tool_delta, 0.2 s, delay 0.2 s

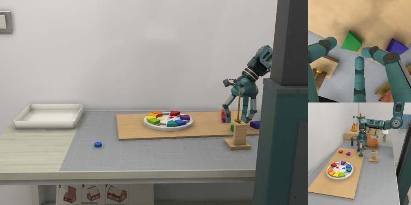R 332 438 1320, 0 100 0, 99 0 13, 35, tips 0 -54 152, 11 6 153, -10 6 153. Base. Camera 497, 0 28 96, 100 -1 0

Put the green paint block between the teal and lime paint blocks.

R501503512499500500501t500500500i500500500m500500500 B500500500
